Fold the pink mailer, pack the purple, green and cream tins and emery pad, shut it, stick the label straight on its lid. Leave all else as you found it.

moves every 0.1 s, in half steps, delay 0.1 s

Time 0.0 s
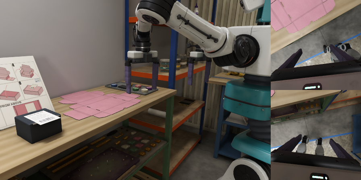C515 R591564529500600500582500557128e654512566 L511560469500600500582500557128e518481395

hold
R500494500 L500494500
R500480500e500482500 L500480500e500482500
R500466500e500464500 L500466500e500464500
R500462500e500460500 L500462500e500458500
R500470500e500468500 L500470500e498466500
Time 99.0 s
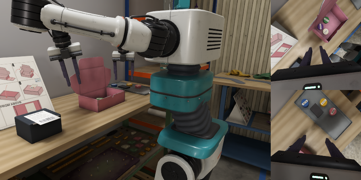C515 R484567562502598522600500493089e552484570 L435554471513597521594482528034e441488383

R492524621500554500500e488524500
R491536615500552500500
R488536607500548502500
R487534601500544502500
R491524570500530502500
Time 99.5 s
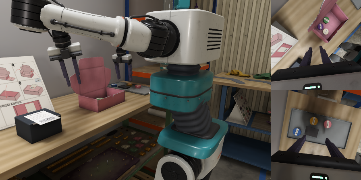C515 R483575594512598517584499445089e548492570 L435554471512597520594482528034e441488383

R494512529500512502500
hold
hold
hold
hold
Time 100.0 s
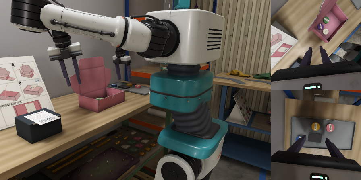C515 R482577601513598515578500437089e544497568 L435554471512597521594482528034e441488383

hold
hold
R498498498
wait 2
R500506500
R496530499
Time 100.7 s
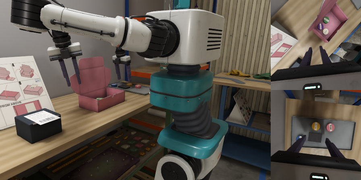C515 R482577600513598516578500438089e544496568 L435554471513597520594482528034e441488383

R491554495
R493558495500498500500
R496546499
R500524500
R500508500
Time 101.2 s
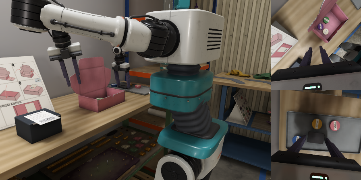C515 R480589600513598516579500438089e541503566 L435554471513597520594482528034e441488383

hold
R500500500500500500480
hold
hold
hold
hold
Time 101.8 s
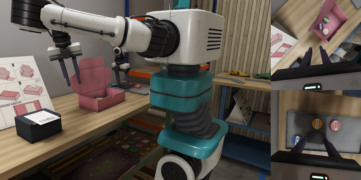C515 R480589600512598516579500438074e541504566 L435554471513597520594482528034e441488383

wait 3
R500462500e500474500
R502424500e507450505
R505416491500494500500
R508430474500486498500
R514454445500468498500
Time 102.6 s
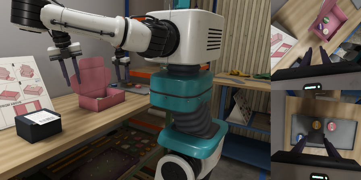C515 R481577599512598516580500440074e543495568 L435554471513597521594482528034e441488383

R521476416500452500500
R523490401500444500500
R519494398498440498500
R506496396498440498500e514480502
R494498396498440498500
